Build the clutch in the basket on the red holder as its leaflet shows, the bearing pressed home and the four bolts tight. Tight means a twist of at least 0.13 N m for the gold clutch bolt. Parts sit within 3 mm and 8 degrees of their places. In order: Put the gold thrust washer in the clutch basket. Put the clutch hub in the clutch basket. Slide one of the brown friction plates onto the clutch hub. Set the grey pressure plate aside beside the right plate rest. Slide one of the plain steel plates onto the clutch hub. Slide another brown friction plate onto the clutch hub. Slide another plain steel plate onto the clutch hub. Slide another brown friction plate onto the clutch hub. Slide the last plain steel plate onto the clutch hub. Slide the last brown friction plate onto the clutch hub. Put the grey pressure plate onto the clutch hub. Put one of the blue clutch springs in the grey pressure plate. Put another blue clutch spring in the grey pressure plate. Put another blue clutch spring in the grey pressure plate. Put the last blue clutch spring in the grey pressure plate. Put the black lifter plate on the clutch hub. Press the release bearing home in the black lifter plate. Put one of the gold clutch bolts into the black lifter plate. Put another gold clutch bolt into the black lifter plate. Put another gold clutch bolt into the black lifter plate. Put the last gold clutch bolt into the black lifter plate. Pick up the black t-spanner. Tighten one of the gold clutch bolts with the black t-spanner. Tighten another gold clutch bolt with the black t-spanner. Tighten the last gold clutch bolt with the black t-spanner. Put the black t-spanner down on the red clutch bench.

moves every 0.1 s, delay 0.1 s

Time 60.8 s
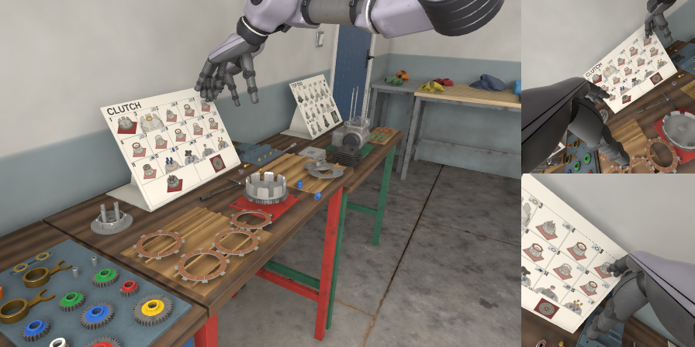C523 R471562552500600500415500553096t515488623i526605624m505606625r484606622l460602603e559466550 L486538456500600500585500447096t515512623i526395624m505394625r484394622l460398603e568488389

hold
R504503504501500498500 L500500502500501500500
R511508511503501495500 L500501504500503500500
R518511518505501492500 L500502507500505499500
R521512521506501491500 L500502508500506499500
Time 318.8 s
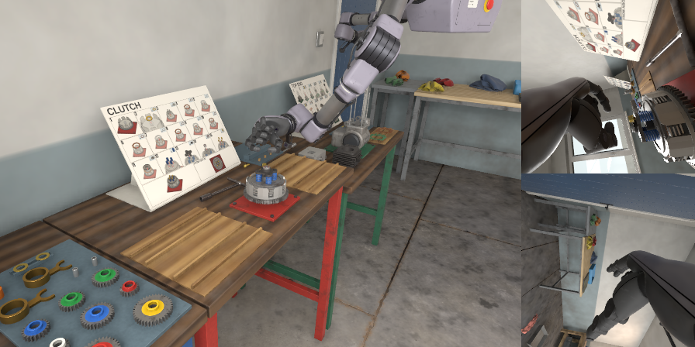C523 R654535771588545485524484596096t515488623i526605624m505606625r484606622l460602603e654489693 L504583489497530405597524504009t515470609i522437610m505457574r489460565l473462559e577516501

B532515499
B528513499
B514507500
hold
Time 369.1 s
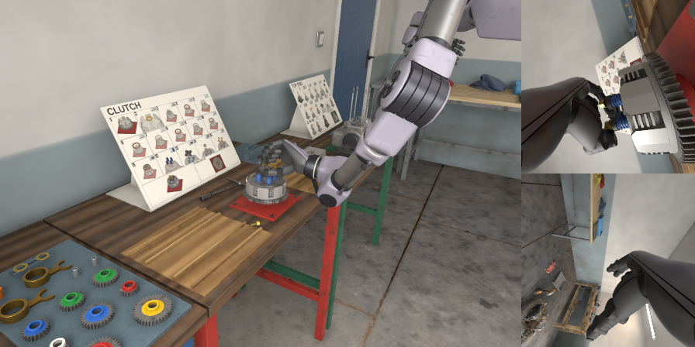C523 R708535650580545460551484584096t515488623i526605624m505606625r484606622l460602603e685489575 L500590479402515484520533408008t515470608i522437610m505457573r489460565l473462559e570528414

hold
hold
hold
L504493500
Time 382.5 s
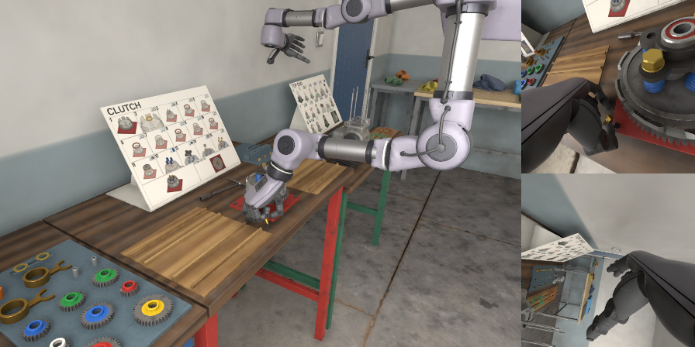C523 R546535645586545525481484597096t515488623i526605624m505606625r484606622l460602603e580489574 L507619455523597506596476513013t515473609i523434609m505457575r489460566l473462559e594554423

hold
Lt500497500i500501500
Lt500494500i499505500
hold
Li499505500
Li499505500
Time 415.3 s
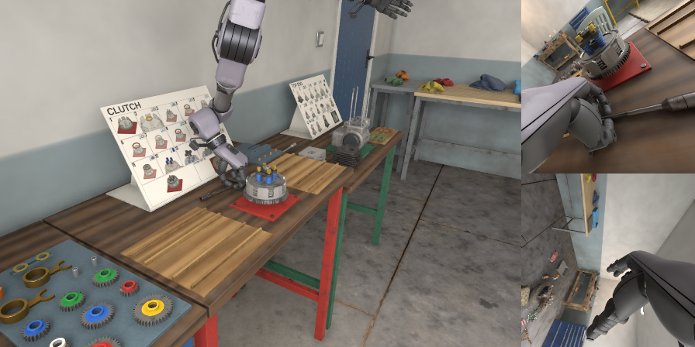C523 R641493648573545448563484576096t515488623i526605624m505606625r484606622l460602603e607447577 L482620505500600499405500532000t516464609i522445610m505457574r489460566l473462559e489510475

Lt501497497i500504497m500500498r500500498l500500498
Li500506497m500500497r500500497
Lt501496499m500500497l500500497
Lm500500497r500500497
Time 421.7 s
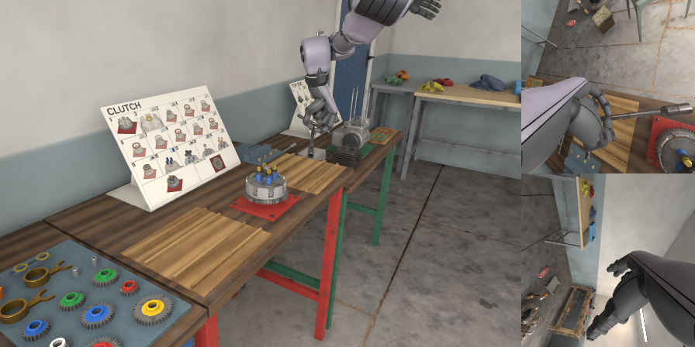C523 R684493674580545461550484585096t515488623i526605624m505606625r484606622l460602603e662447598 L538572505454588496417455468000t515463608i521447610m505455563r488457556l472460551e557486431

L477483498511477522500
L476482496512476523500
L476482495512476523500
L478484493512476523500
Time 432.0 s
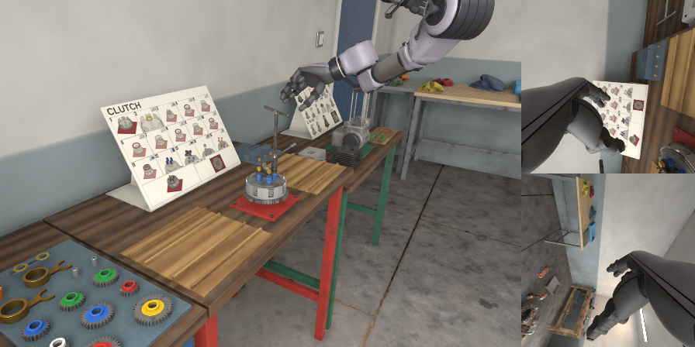C523 R684493674580545461550484585096t515488623i526605624m505606625r484606622l460602603e662447598 L527554516437573473549510414077t515495624i525399626m505407625r489460566l473462559e591493434

L503498542510499476500m500505500
L504498540510500476500t500496500m500505500
L504499540511500476500t500496500m500505500
L504499541511499476500t500496500m500505500
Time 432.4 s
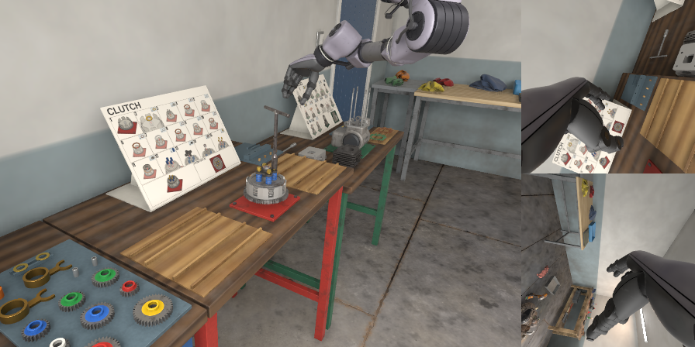C523 R684493674580545461550484585096t515488623i526605624m505606625r484606622l460602603e662447598 L529554535467593486552505415069t515490624i526398626m505414625r489460566l473462559e587501444

L503499538510499478500t500497500m500505500
L503499531508500482500t500497500m500505500
L502499522506500487500t500497500m500505500
L501499511503499493500m500505500
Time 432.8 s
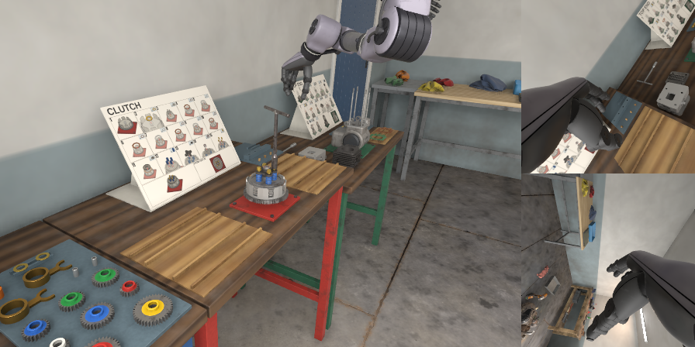C523 R684493674580545461550484585096t515488623i526605624m505606625r484606622l460602603e662447598 L532554550496600498554501416062t515486624i526398626m505420625r489460566l473462559e574505453

Lt500498500m500505500
Lt500498500m500505500
Lt500498500m500505500
Lt500498500m500505500
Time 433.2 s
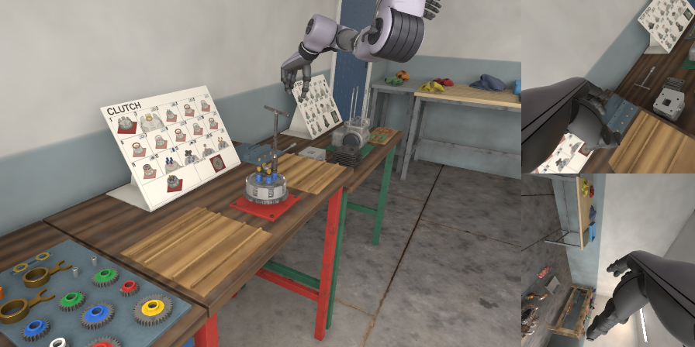C523 R684493674580545461550484585096t515488623i526605624m505606625r484606622l460602603e662447598 L532554552500600500555500416056t515483624i526398626m505426625r489460566l473462559e571505454

Lt500498500m500505500 B498500503
Lt500498500m500505500 B493499513
Lt500497500m500505500 B486496529
Lm500505500 B479493544
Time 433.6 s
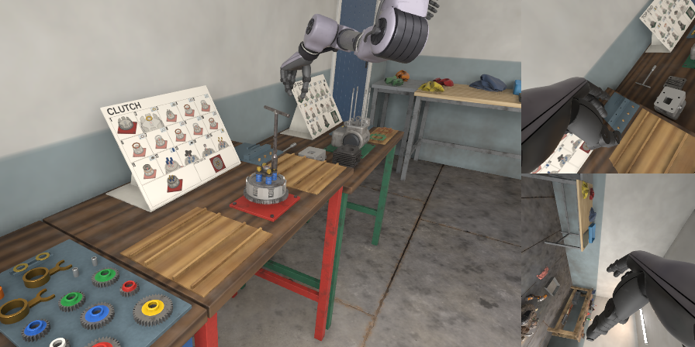C523 R680493673581545463548484586096t515488623i526605624m505606625r484606622l460602603e661447598 L531554548500600500557500418051t515481624i526398626m505433625r489460566l473462559e572505452

Lt500497500m500505500 B472491556
Lm500505500 B468489565
Lt500497500m500505500 B466488570
Lt500497500m500505500 B466488571
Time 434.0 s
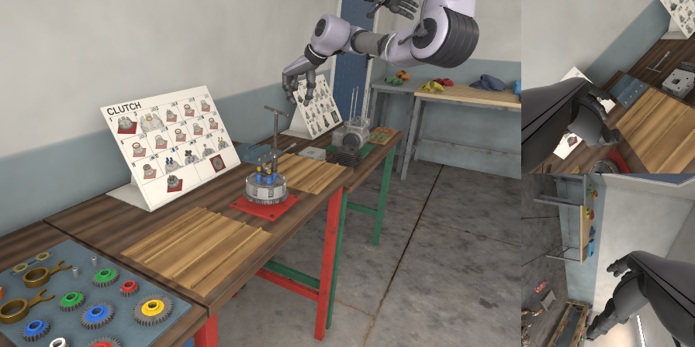C523 R656493667587545477533484593096t515488623i526605624m505606625r484606622l460602603e651447590 L531554517500600500570500429045t515478624i526398626m505439626r489460566l473462559e586505433

Lm500506500 B468489566
Lt500497500m500506500 B472490557
Lt500497500m500506500 B476492548
Lt500497500 B483494535
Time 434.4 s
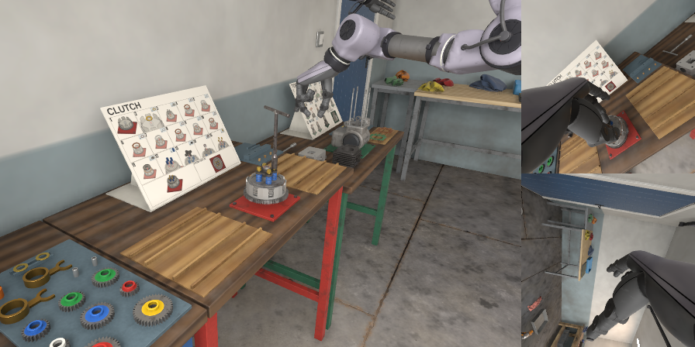C523 R632493656589545494514484598096t515488623i526605624m505606625r484606622l460602603e641447579 L537554485500600500582500443038t515475624i526398626m505446626r489460566l473462559e608505412

Lt500497500 B491497519
Lt500497500m500501500
Lt500496500
hold
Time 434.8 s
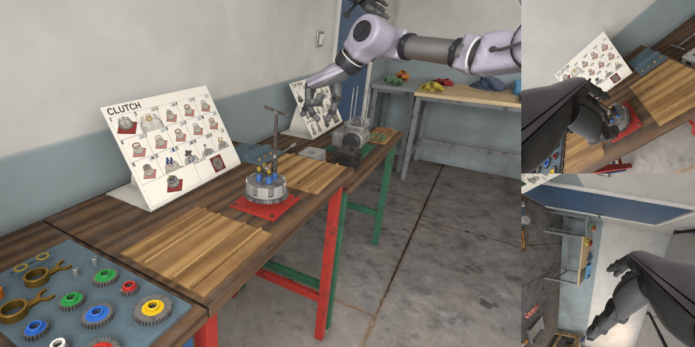C523 R626493652589545499509484598096t515488623i526605624m505606625r484606622l460602603e638447575 L540554477500600500585500448033t516471624i526398626m505449626r489460566l473462559e617505405

Lt499497500
Lt499497500
Lt500496500
Lt500496500
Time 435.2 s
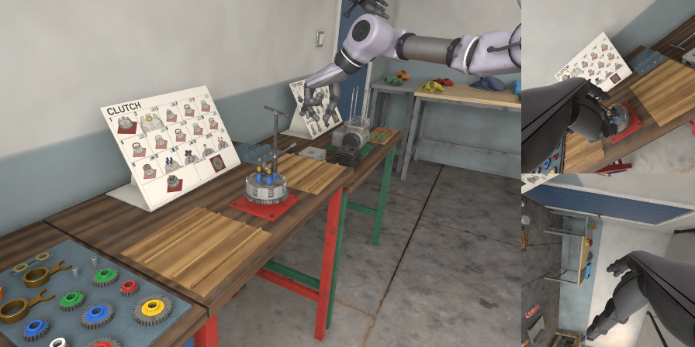C523 R626493653589545499510484598096t515488623i526605624m505606625r484606622l460602603e638447575 L540554478500600500585500447029t515467624i526398626m505449626r489460566l473462559e617505406

Lt500496500
Lt500496500
Lt500496500
Lt500496500
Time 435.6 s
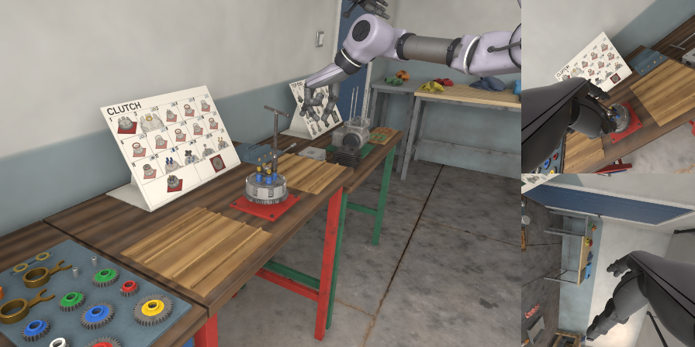C523 R626493652589545499510484598096t515488623i526605624m505606625r484606622l460602603e638447575 L540554477500600500585500448024t515462625i526398626m505449626r489460566l473462559e617505406

Lt500496500
L493496501t500496500
L483491503t500496498i500502500m500503498
L471485504500501500500t500500499i500498500m500501500
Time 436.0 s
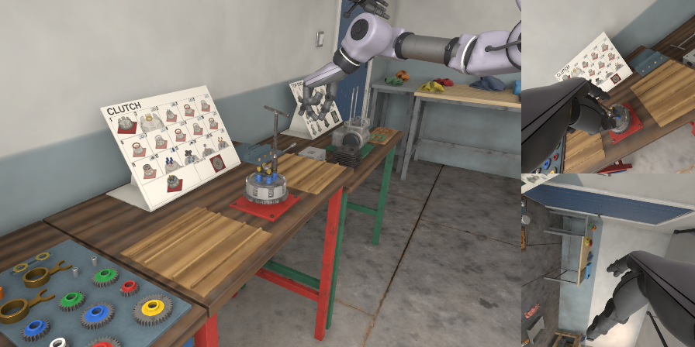C523 R626493652589545499509484598096t515488623i526605624m505606625r484606622l460602603e638447575 L538553478500600500585500448020t515458625i526398626m505449626r489460566l473462559e616505406

L465481505t500499500i500500499
L468484505i500500499
L477491504i500504499m500500499
L488497502i499505500
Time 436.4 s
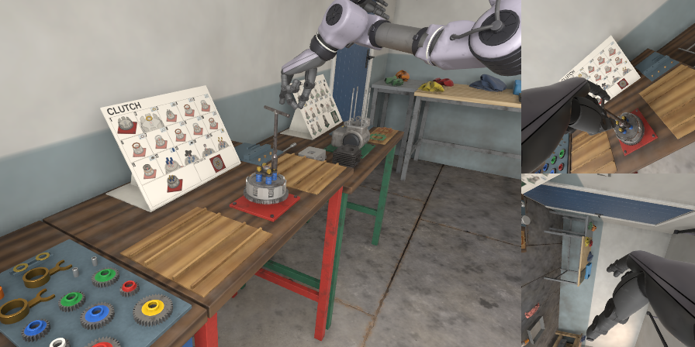C523 R626493652589545499509484598096t515488623i526605624m505606625r484606622l460602603e638447575 L525546480500600500585500447019t515458625i525400625m505449626r489460566l473462559e599504404

L495498501i499506500
L499500500i499506501m500501500
Li499506500
Li500505500
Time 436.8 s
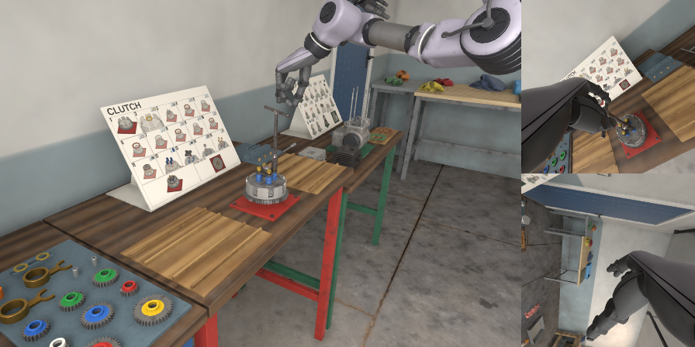C523 R626493652589545499509484598096t515488623i526605624m505606625r484606622l460602603e638447575 L522546480500600500585500447015t515458625i525408626m505449626r489460566l473462559e596503405

Lt500501500i500504500
L501500500i500505500
L501500501
Li500504500
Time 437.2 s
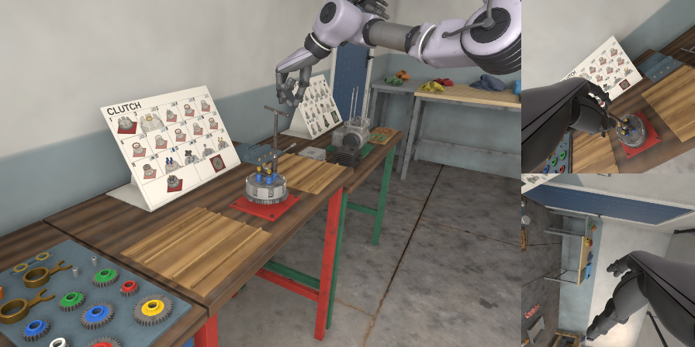C523 R626493652589545499510484598096t515488623i526605624m505606625r484606622l460602603e638447575 L523546480500600500585500447012t515459625i524414626m505449626r489460566l473462559e596503405

Li500505500
hold
Li500505500
Li500505500
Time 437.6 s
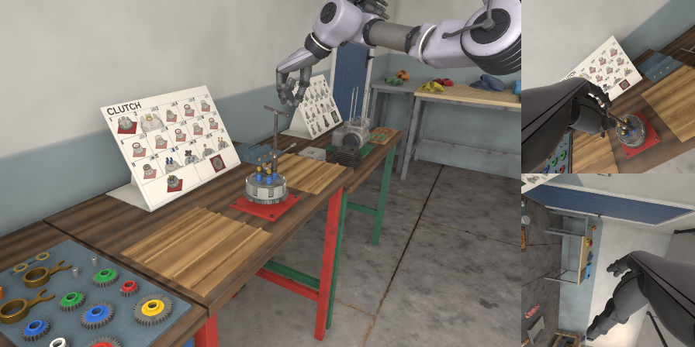C523 R626493652589545499510484598096t515488623i526605624m505606625r484606622l460602603e638447575 L523546480500600500585500447010t515459625i524420625m505449626r489460566l473462559e596503405

Li500505500
Li500505500
Li499505500
Li499505500
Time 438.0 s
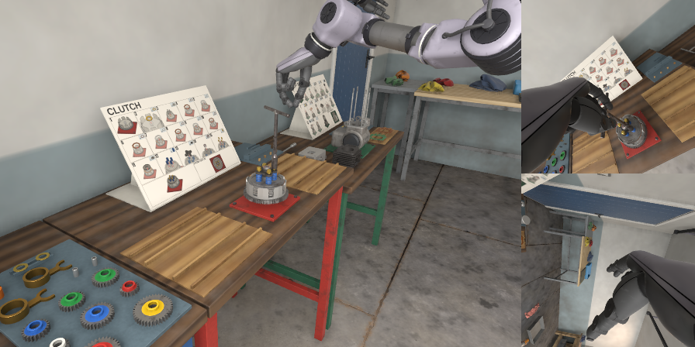C523 R626493652589545499510484598096t515488623i526605624m505606625r484606622l460602603e638447575 L523546480500600500585500447007t515459625i523426625m505449626r489460566l473462559e596503405

L501503500i499505500
L501509501i499506500
L500513501i499506500
L500514501i499506500
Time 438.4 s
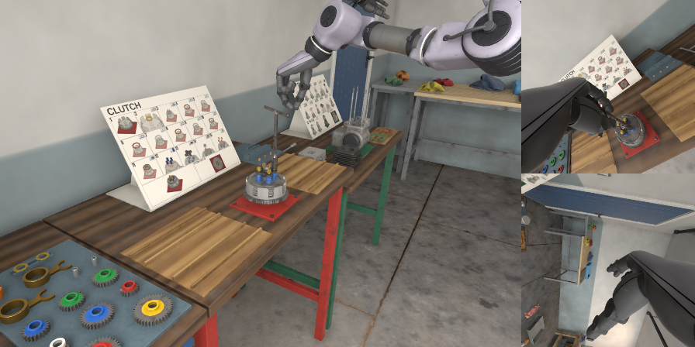C523 R626493652589545499509484598096t515488623i526605624m505606625r484606622l460602603e638447575 L523548481500600500585500447003t515459625i522433626m505449626r489460566l473462559e597504406

L500511500i499506500
L500506500i499506500
Li499506500
Li499506500
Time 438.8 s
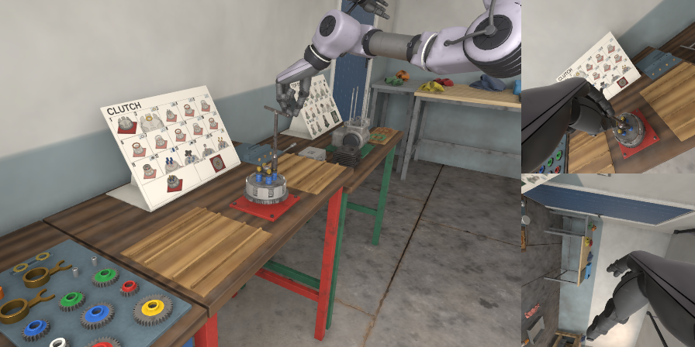C523 R626493652589545499509484598096t515488623i526605624m505606625r484606622l460602603e638447575 L523552481500600500585500447000t515459625i522440626m505449626r489460566l473462559e599505408

Li499506500
L499499497i499507500
L496499490501499500500t500492497i500504498m500504498
L490500485501498500500t501486495i500505497m500506497r500500498l500500498
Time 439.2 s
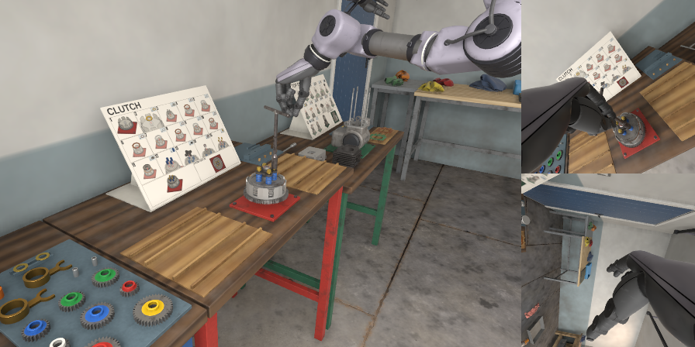C523 R626493653589545499510484598096t515488623i526605624m505606625r484606622l460602603e638447575 L523552480500600500585500447000t515459625i521447626m505449626r489460566l473462559e599505407

L484501482500497500500t501486495i500505497m500506497r500500497
L476500486500497500500t501493498i500503499m500502498r500500497l500500497
L468500494500497500500t500497499i500502499m500501499r500500497
L464500506500497500500r500500497l500500498
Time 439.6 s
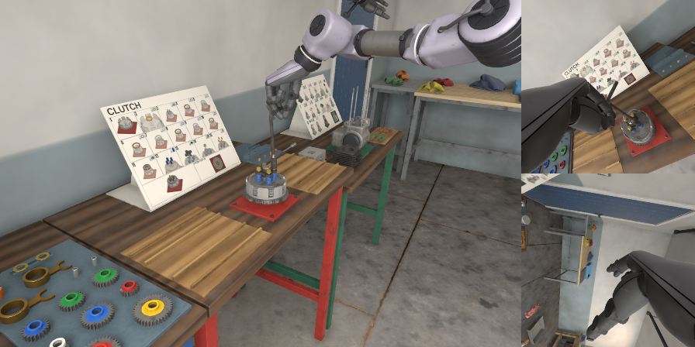C523 R626493652589545499510484598096t515488623i526605624m505606625r484606622l460602603e638447575 L514552473500600500587500451000t515456624i521446625m505450625r489460563l473462557e591499400

L471499521500497500500i500502499r500499498l500499498
L483500531500497500500
L497500537500497500500r500499500
L512500534499497501500
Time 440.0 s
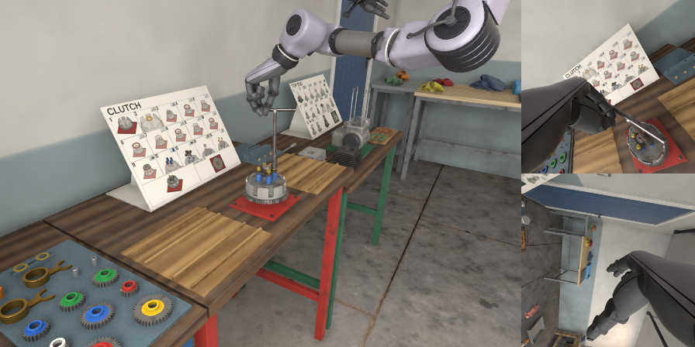C523 R626493653589545499509484598096t515488623i526605624m505606625r484606622l460602603e638447575 L504552483501600501589500454000t515456624i521446625m505450625r489459560l473461554e584503412

L526500526499497501500
L534501512500497500500
L536501497500497500500t501491497i500505499m500504498
L531500483500497500500t502485494i499508497m500507496r500499499
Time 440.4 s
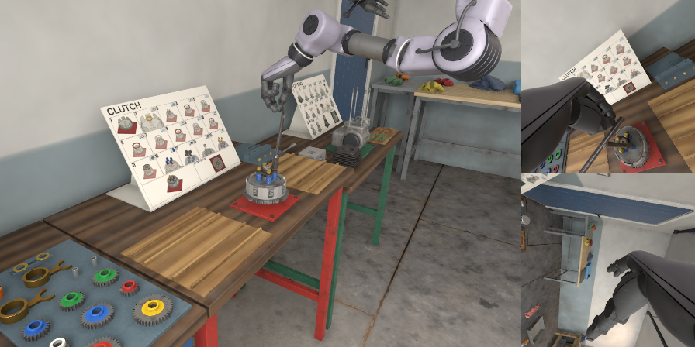C523 R626493653589545499509484598096t515488623i526605624m505606625r484606622l460602603e638447575 L515552492500600501591500458000t515456624i521446625m505450625r488459560l473461554e595510426

L521500471500498500500t502482492i499510496m500509495r500499498l500499498
L506501465500498500500t502483493r500499497
L490500465500497500500m500510495l500499498
L477500474500497499500m500508496r500499498l500499498
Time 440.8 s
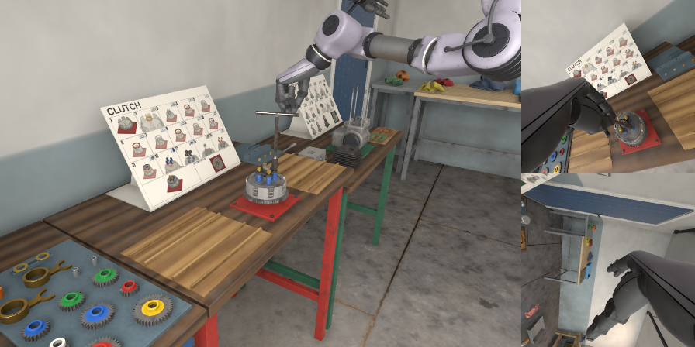C523 R626493652589545499510484598096t515488623i526605624m505606625r484606622l460602603e638447575 L522552479500600500593500462000t515454623i521446625m505451624r488458558l472460553e602508413

L467500484500497499500t501491497i500506498m500504498r500499498l500499498
L464500499500497500500t500499499i500501499m500499500r500499498l500499498
L468500515500497500500i500501500r500500501l500500501
L478500527500497500500r500501503l500501502
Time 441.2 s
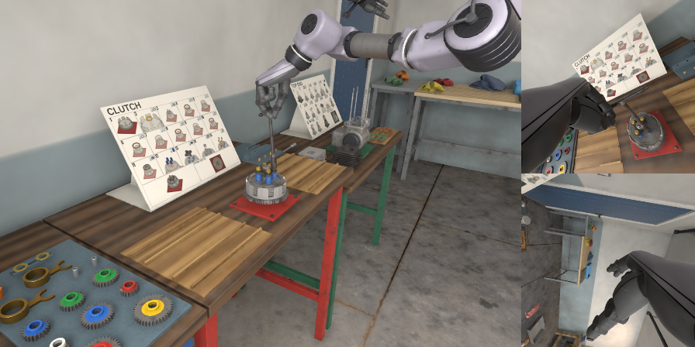C523 R626493652589545499509484598096t515488623i526605624m505606625r484606622l460602603e638447575 L508552475500600501594500466000t515456624i521446625m505450625r488457555l472459550e590502406

L491500535500497501500l500502503
L506500535500497501500r500501503l500501502
L521500530500497500500i500502499r500501502l500501502
L531500518499497500500
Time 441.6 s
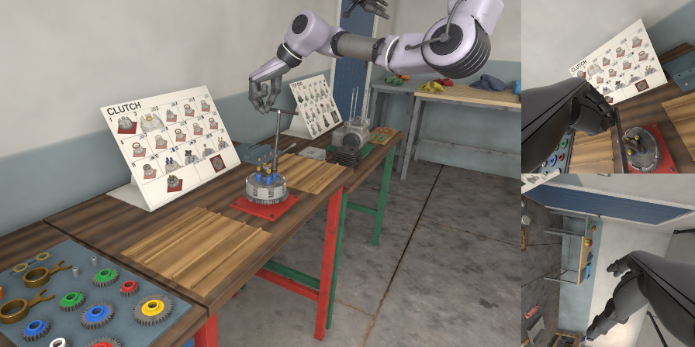C523 R626493653589545499509483598096t515488623i526605624m505606625r484606622l460602603e638447575 L506552489500600501596500470000t515456623i521445626m505449625r488458559l473461553e589508424

L535501503500497500500t501492497i500504498m500504498
L534501488500497500500t502486495i499508497m500507497r500500499
L526501475500497500500t502483493i499509496m500508496r500499498l500499498
L512500468500498500500m500508496r500499497
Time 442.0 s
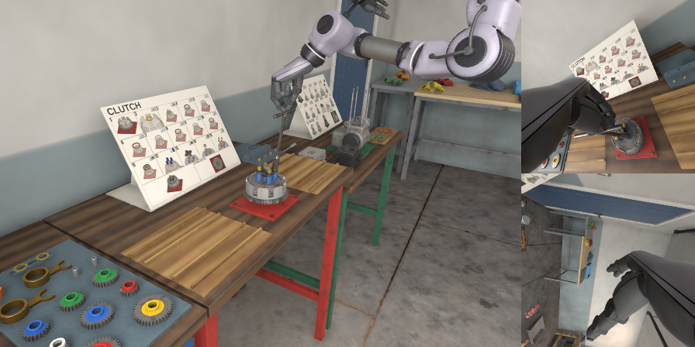C523 R626493652589545499510484598096t515488623i526605624m505606625r484606622l460602603e638447575 L520552488500600501597500475000t515454623i521446625m505451625r488459560l473461554e603512428

L497500464500498500500i499510497m500510496l500499498
L483500468500497500500i499510497m500508496r500499498l500499498
L470500479500497500500t501492497i500506498m500503498r500499498l500499498
L465500493500497499500t500499500i500501499m500499500r500499498l500499498
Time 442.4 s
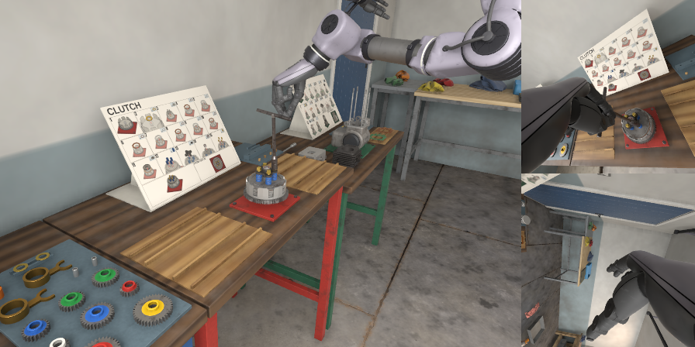C523 R626493652589545499510484598096t515488623i526605624m505606625r484606622l460602603e638447575 L517552475500600501598501479000t515454623i521446626m505452625r488457556l472460551e600507411

L466500509500497499500t500499499m500499500r500501501l500500501
L473500523500497500500t500499499r500501503l500501502
L484500533500497501500r500501504l500502503
L500500536499497501500r500501503
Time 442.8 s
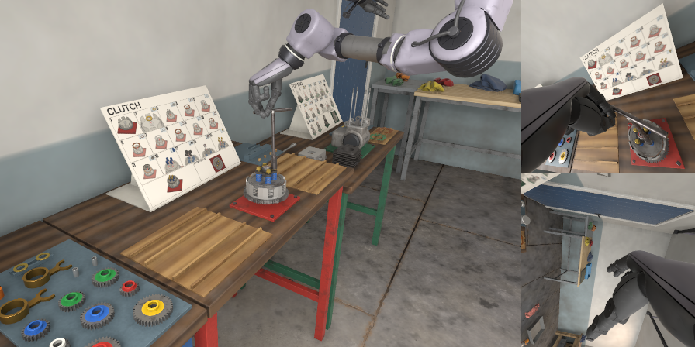C523 R626493652589545499509484598096t515488623i526605624m505606625r484606622l460602603e638447575 L504552480501600501599500483000t515456623i521445625m505450625r488458558l472460552e589506417

L516500534500497500500l500501502
L527500524500497500500
L534500509500497501500t501493498i500504499m500503499r500500501
L535501494500497500500t501486495i499508497m500506497r500500499
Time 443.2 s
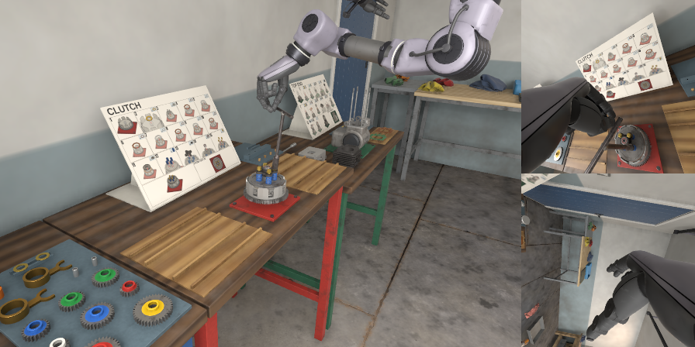C523 R626493653589545499509484598096t515488623i526605624m505606625r484606622l460602603e638447575 L512552492500600501599500487000t515456623i521445625m505450625r488459560l473461554e595511434

L530501479500497500500t502484493i499510496m500508495r500499498l500499498
L518501469500497500500t502484493r500499497
L503501465t502485494m500509496l500499498
L488500467500498499500m500507496r500499498l500499498
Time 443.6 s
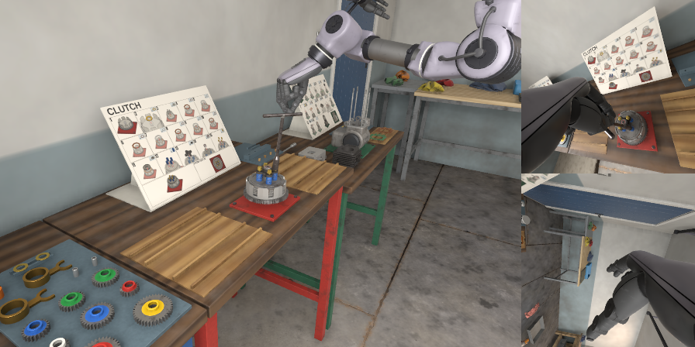C523 R626493653589545499510484598096t515488623i526605624m505606625r484606622l460602603e638447575 L522553483499600501600501492000t516453623i521445625m505452624r488458558l472461553e607512427

L475500474500497499500t501488495i499508497m500505497r500499498
L467500487500497500500t500497499i500503499m500500499r500499498l500499498
L464500503500497500500t500500499i500502500m500498501r500500499l500500499
L470500518500497500500t500500499r500501502l500501502
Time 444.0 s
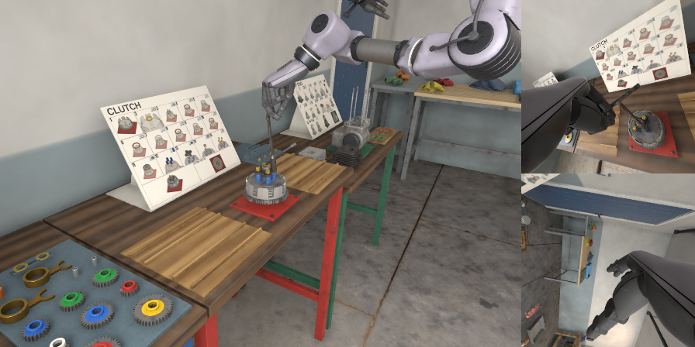C523 R626493652589545499510484598096t515488623i526605624m505606625r484606622l460602603e638447575 L511553474500600501600500496000t516454623i521445626m505451624r488457555l472459550e596507414

L479500530499497500500i500502499r500502504l500501503
L493500536499497500500l500501503
L509500536500497501500l500501502
L523500527500497501500r500500501
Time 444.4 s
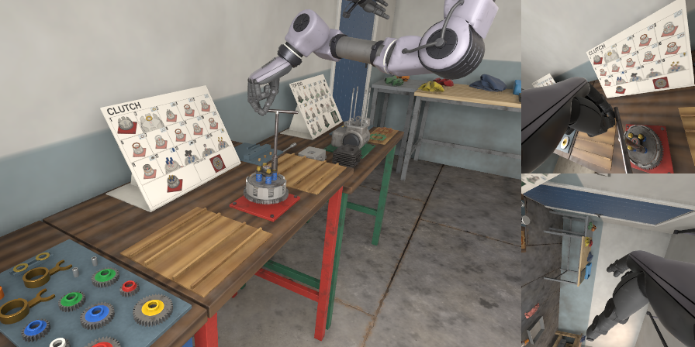C523 R626493653589545499509483598096t515488623i526605624m505606625r484606622l460602603e638447575 L504553487500600500600500500000t516455623i521445625m505450625r488459559l472461553e590510430

L533500514500497500500r500500501
L535501500500497500500t500499500
L533501485500497500500
L524501473500497500500l500500501
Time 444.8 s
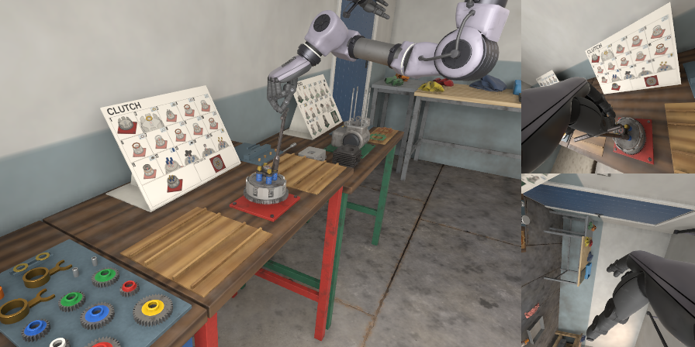C523 R626493653589545499510484598096t515488623i526605624m505606625r484606622l460602603e638447575 L518553491500600500600500505000t516455623i521445625m505450625r488459560l473461554e602513439

L510500466500497500500m500502500
L500500471m500501500
L498500485
hold
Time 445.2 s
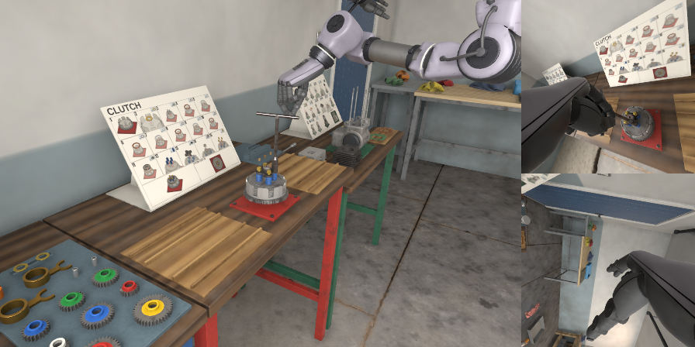C523 R626493652589545499510484598096t515488623i526605624m505606625r484606622l460602603e638447575 L522553478499600500600501508000t516456623i521445625m505451625r488459560l473461555e607512426

hold
L496500494500498499500
L492500489500497500500
L490500489500497500500m500499500
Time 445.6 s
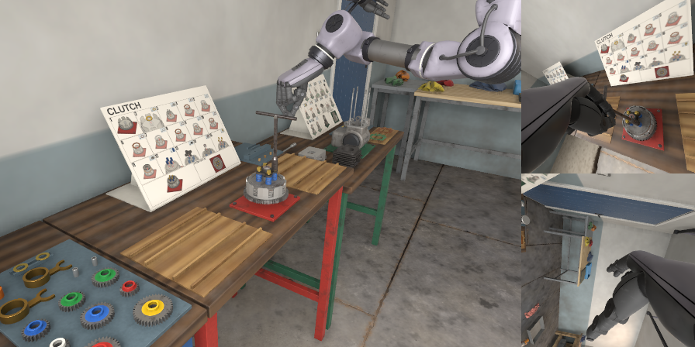C523 R626493653589545499510484598096t515488623i526605624m505606625r484606622l460602603e638447575 L521553477500600501600500510000t516456623i521445625m505451625r488459560l473461555e606511424

L492501493500497500500
L495501497
L498500499
Li500503499
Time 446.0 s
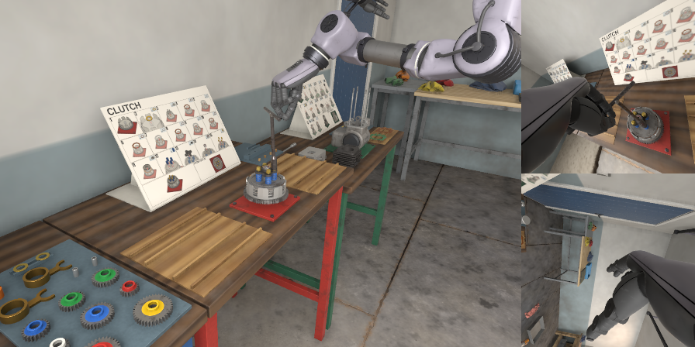C523 R626493652589545499510484598096t515488623i526605624m505606625r484606622l460602603e638447575 L518553474500600501599500513000t516456623i521445625m505450625r488459560l473461555e602510421

hold
L501499500500499500500r500500501
L502493501500495500500t499503500i500499500m500496500r500501502l500500501
L501487504500490500500t499511501i501494501m500489501r500501504l500501503
L495487512500489500500t499516501i501490500m500485501r500501505l500501504
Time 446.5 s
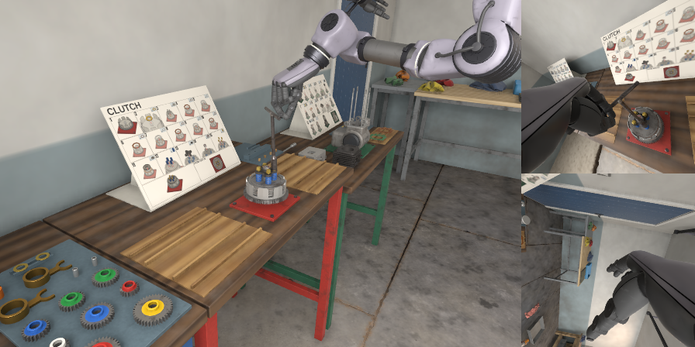C523 R626493652589545499509484598096t515488623i526605624m505606625r484606622l460602603e638447575 L518552474500600501599500516000t516456623i521445625m505450625r488459561l473461555e602510422

L488488518499490500500t500514501
L485491518499493499500t500508500m500494500
L486494515499495499500t500502500
L493498509500497500500
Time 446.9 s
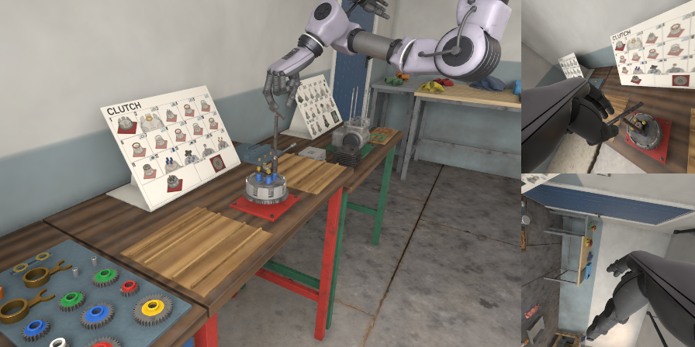C523 R626493653589545499509483598096t515488623i526605624m505606625r484606622l460602603e638447575 L514546481500600500595500530022t515472624i522435625m505435626r489460566l473462559e598512434

hold
L500500500t500499500m500501499
hold
hold
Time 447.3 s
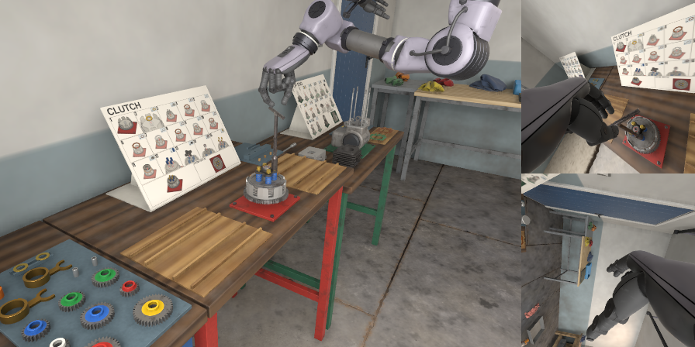C523 R626493652589545499509484598096t515488623i526605624m505606625r484606622l460602603e638447575 L512546483500600500595500532022t515472624i522435625m505435626r489460566l473462559e597512437

hold
L500507499500503500500
L501514498500505500500t500499500i500502500m500501500
L501517498t500496500i500505500m500504500
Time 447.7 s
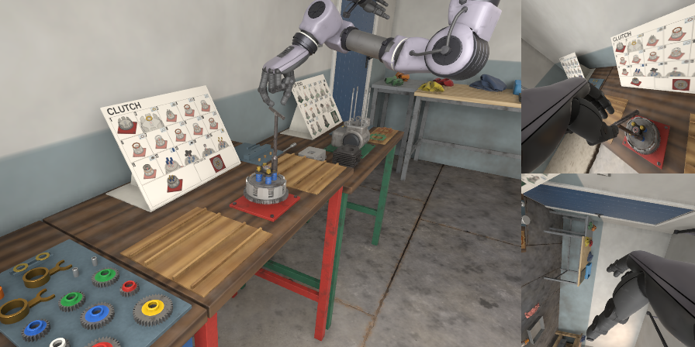C523 R626493653589545499510484598096t515488623i526605624m505606625r484606622l460602603e638447575 L512547483500600500595500531021t515471624i522435625m505436625r489460566l473462559e597512437

L500515499
L500509501500500500500t500496500i500505500m500504500
Lt500496500i500505500m500504500
L500500500t500496500i500505500m500504500
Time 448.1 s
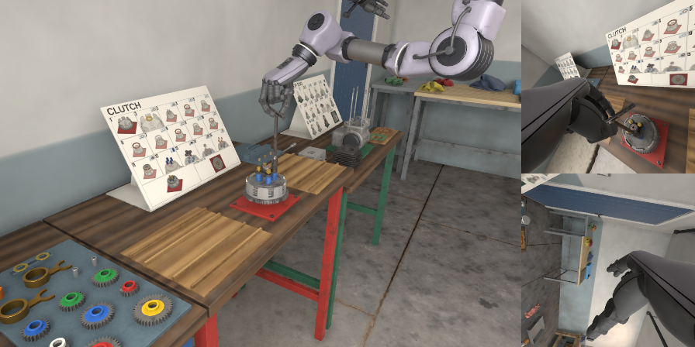C523 R626493652589545499510484598096t515488623i526605624m505606625r484606622l460602603e638447575 L512553482500600500596500528013t515467624i522440625m505440625r489460566l473462559e598512436

Lt500496500i499506500m500504500
Lt500498500i499506500m500504500
Lt500501500i500501499m500502500
L500500500500503500500t501488496i499506497m500504498r500500499l500500499
